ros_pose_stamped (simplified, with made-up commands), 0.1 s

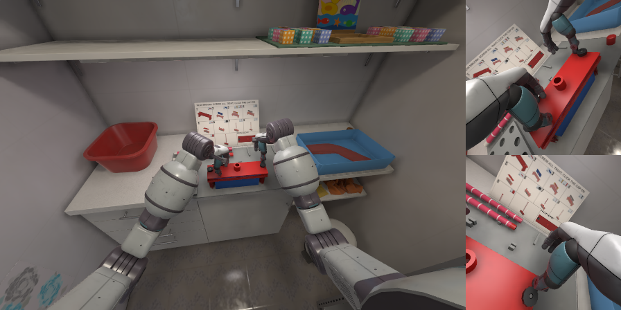R 717 -244 992, -1 0 -100, 100 0 -1, 78, tips 21 9 154, 30 108 154, 6 108 155. L 643 -28 991, 1 -1 -100, -87 50 -1, 41, tips 24 -29 152, 30 -92 155, 6 -90 154. Base. Head -8 42. Camera 114 -11 1551, 74 -10 -67, -14 -99 0
right_pose: {position: {x: 0.7167, y: -0.2437, z: 0.9919}, orientation: {x: -0.708, y: -0.706, z: 0.005, w: 0.005}}
right_gripper: {position: 0.0785}
right_thumb: {thumb_x: 0.0210, thumb_y: 0.0092, thumb_z: 0.1536}
right_index: {index_x: 0.0302, index_y: 0.1078, index_z: 0.1545}
right_middle: {middle_x: 0.0057, middle_y: 0.1084, middle_z: 0.1547}
left_pose: {position: {x: 0.6426, y: -0.0285, z: 0.9912}, orientation: {x: -0.501, y: 0.866, z: -0.006, w: 0.001}}
left_gripper: {position: 0.0413}
left_thumb: {thumb_x: 0.0241, thumb_y: -0.0293, thumb_z: 0.1525}
left_index: {index_x: 0.0296, index_y: -0.0921, index_z: 0.1546}
left_middle: {middle_x: 0.0061, middle_y: -0.0899, middle_z: 0.1543}
base: {forward: 0.0000, left: 0.0000, turn_left: 0.000}
head: {pan: -0.138, tilt: 0.735}

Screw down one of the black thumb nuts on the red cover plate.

right_pose: {position: {x: 0.7108, y: -0.2570, z: 0.9899}, orientation: {x: -0.708, y: -0.706, z: 0.005, w: 0.005}}
right_gripper: {position: 0.0801}
right_thumb: {thumb_x: 0.0210, thumb_y: 0.0072, thumb_z: 0.1536}
right_index: {index_x: 0.0301, index_y: 0.1074, index_z: 0.1544}
right_middle: {middle_x: 0.0057, middle_y: 0.1087, middle_z: 0.1547}
left_pose: {position: {x: 0.6416, y: -0.0272, z: 0.9761}, orientation: {x: -0.498, y: 0.867, z: 0.004, w: 0.000}}
left_gripper: {position: 0.0432}
left_thumb: {thumb_x: 0.0212, thumb_y: -0.0263, thumb_z: 0.1531}
left_index: {index_x: 0.0302, index_y: -0.0901, index_z: 0.1548}
left_middle: {middle_x: 0.0061, middle_y: -0.0893, middle_z: 0.1547}
base: {forward: 0.0001, left: -0.0001, turn_left: 0.000}
